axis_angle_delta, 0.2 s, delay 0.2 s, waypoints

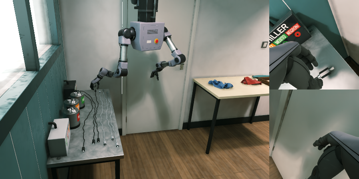R 182 -287 95, 0 1 -100, 100 7 0, 96, tips 15 -12 123, 26 105 124, 5 106 125, -16 106 122, -40 102 103. L 340 419 44, 0 -5 -100, -35 -94 5, 32, tips 15 -23 124, 23 -70 125, 5 -70 125, -11 -40 66, -27 -37 59. Base. Camera -1575 1177 878, 77 -51 -38, -55 -84 3

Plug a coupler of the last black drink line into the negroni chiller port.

right thumb: 0.0 0.0 0.0; index: 0.0 0.0 0.0; middle: 0.0 0.0 0.0; ring: 0.0 0.0 0.0; little: 0.0 0.0 0.0
left position: 0.2 0.0 -2.2; rotation: 0.45 -0.01 -0.89 1.1; gripper: 1.9; thumb: 0.0 -0.4 0.0; index: 0.0 0.3 0.0; middle: 0.0 0.3 0.0; ring: 0.0 0.0 0.0; little: 0.0 -0.1 0.0
base: 0.0 0.0 0.0
